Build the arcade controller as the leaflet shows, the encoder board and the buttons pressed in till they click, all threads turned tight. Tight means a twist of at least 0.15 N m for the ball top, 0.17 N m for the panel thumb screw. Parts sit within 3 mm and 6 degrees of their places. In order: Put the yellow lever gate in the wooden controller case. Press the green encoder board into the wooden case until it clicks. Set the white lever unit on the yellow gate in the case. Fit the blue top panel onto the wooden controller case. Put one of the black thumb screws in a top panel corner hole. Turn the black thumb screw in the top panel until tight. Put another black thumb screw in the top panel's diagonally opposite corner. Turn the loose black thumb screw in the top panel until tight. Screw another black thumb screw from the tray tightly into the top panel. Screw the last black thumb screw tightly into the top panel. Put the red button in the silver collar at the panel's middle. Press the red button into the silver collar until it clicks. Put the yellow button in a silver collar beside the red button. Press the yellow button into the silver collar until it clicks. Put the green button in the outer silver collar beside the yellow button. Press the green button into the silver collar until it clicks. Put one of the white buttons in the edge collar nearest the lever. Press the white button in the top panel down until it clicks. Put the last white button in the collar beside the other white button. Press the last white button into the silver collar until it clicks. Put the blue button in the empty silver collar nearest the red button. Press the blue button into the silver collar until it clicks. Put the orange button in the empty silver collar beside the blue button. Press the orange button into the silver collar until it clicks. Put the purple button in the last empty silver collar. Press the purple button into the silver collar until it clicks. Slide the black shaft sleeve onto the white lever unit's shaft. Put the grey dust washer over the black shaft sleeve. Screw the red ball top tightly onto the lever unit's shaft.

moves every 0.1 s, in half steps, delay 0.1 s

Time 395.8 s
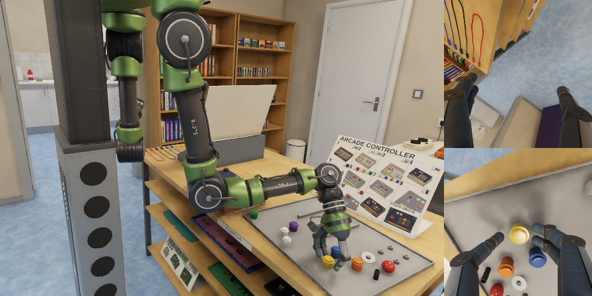C517 R589635422500600500466500594045t500468646i512531647m488530647e498584423 L384608600483583552451539422126t500575645i512426647m488426647e421585506

Rt500512500i500488500m500488500
Rt500511500i500488500m500493500
Rt500503499i500498499m500497499
Rt500507497i500496498m500494498
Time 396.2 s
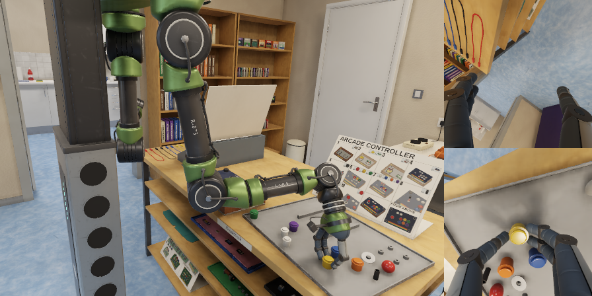C517 R589635422500600500466500594026t500478646i512521647m488521647e498584423 L384608600483583552451539422126t500575645i512426647m488426647e421585506

Rt500511495i500493497m500491497
Rt500510496m500492497
Rt500511496i500491497m500490496
Rt500510497
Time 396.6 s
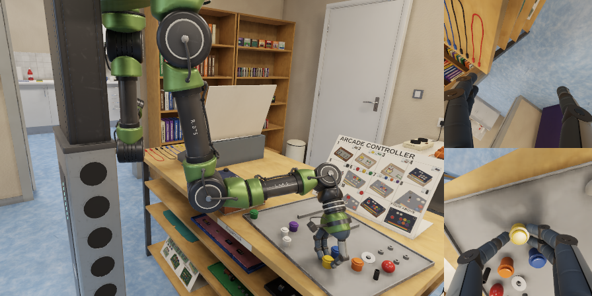C517 R589635422500600500466500594025t500479645i512521647m488521647e498584423 L384608600483583552451539422126t500575645i512426647m488426647e421585506

Rm500490497
hold
hold
R498472499
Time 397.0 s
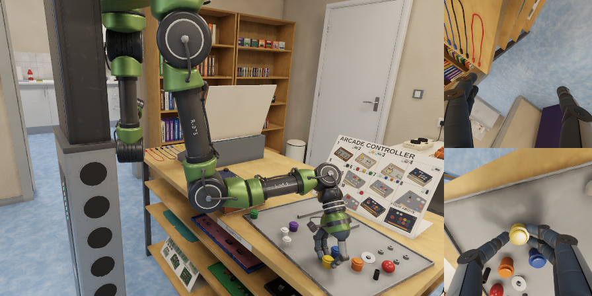C517 R589635422500600500466500594025t500479645i512521646m488521646e498584423 L384608600483583552451539422126t500575645i512426647m488426647e421585506

R494448506500498500500
R480434532501486498500
R458440566500474500500
R439452596500462500500
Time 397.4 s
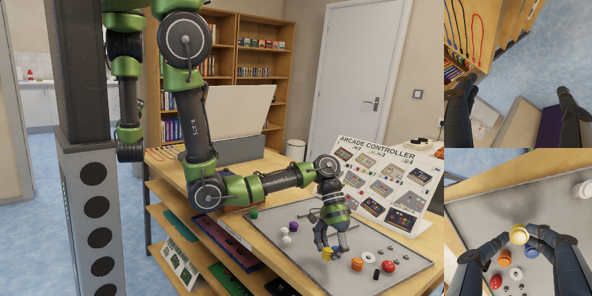C517 R588628424500600500462500593025t500479645i512521646m488521646e498584423 L384608600483583552451539422126t500575645i512426647m488426647e421585506

R428462613500454500500
R424470620502450501500
R423474621502450501500
R422476623502450501500
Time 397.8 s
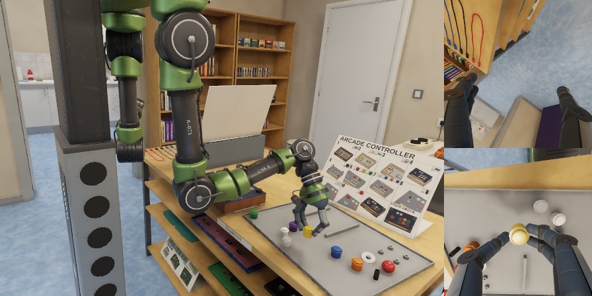C517 R577621442500600499441501580025t500479645i512521646m488521646e490585423 L384608600483583552451539422126t500575645i512426647m488426647e421585506

R422480623502450501500
R420482625502450501500
R420486625502450501500
R422486626502450501500
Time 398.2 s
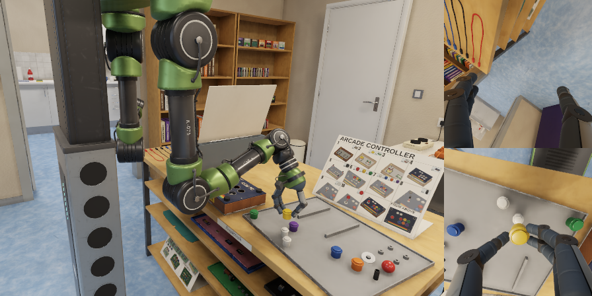C517 R564618462501600499421501561025t500479645i512521646m488521646e485585422 L384608600483583552451539422126t500575645i512426647m488426647e421585506

R422486626502450501500
R422486626502450501500
R422488626502450501500
R420490625502448501500
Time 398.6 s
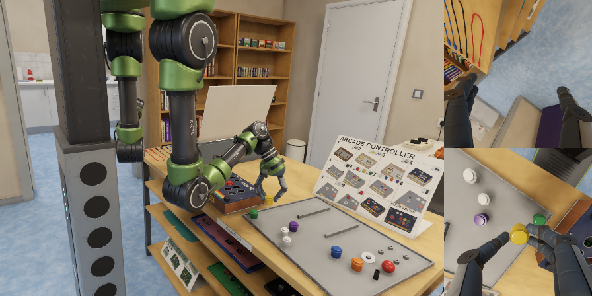C517 R553616480501600499408501540025t500479645i512521646m488521646e485585423 L384608600483583552451539422126t500575645i512426647m488426647e421585506

R420492625503448502500
R419496626503448502500
R422498626502450501500
R424502623502452501500
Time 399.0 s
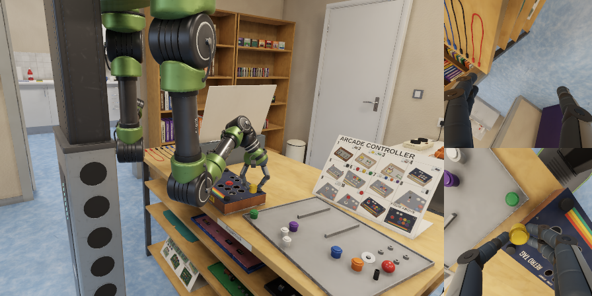C517 R539615503501600499400501509025t500479645i512521646m488521646e487585429 L384608600483583552451539422126t500575645i512426647m488426647e421585506

R429502616502454501500
R440504594502462501500
R456502569502472501500
R474500540502484501500
